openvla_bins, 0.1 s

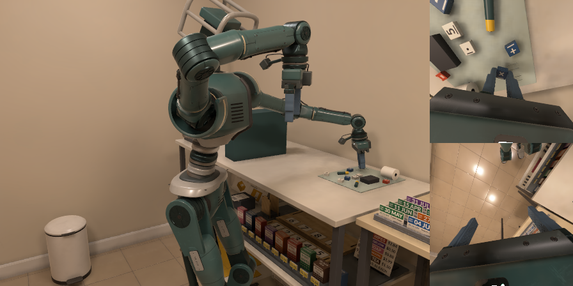R 212 -80 977, 2 97 24, 35 -23 91, 110. L 686 102 1678, 18 96 22, 10 -24 97, 22. Base. Camera 562, -2 -97 -24

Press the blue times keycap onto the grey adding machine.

128 128 128 128 128 128 255 122 110 125 130 138 131 28 128 128 128
